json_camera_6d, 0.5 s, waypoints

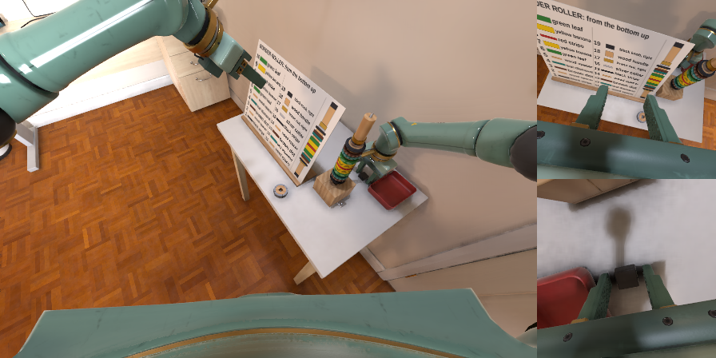R 345 -13 734, 0 53 85, -47 -75 47, 42. L -35 -228 450, 53 8 84, 57 70 -43, 48. Base. Camera 1330, 0 -53 -85
{"right": {"position": [0.345, -0.013, 0.734], "rotation": [-0.884, 0.395, -0.252, -0.468, -0.750, 0.466], "gripper": 0.042}, "left": {"position": [-0.035, -0.228, 0.450], "rotation": [0.624, -0.712, -0.322, 0.573, 0.697, -0.431], "gripper": 0.048}, "base": [0.000, 0.000, 0.000]}

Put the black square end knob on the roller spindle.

{"right": {"position": [0.345, -0.015, 0.733], "rotation": [-0.884, 0.395, -0.252, -0.468, -0.750, 0.467], "gripper": 0.000}, "left": {"position": [-0.035, -0.228, 0.450], "rotation": [0.624, -0.712, -0.321, 0.573, 0.697, -0.431], "gripper": 0.048}, "base": [0.000, 0.000, 0.000]}
